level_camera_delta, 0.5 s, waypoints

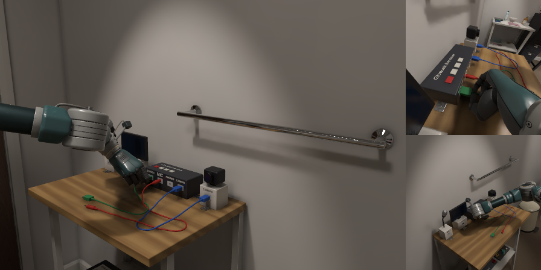R -199 417 1080, 34 88 33, 69 0 -72, 0, tips 17 38 105, 19 55 107, 6 43 66, -9 40 59, -21 40 53. Base. Camera 441, 0 22 97, 100 -1 0

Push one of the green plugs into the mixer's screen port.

R490477489500497500518t500485502i498515501m500500508r500500506l500500505 B501500501
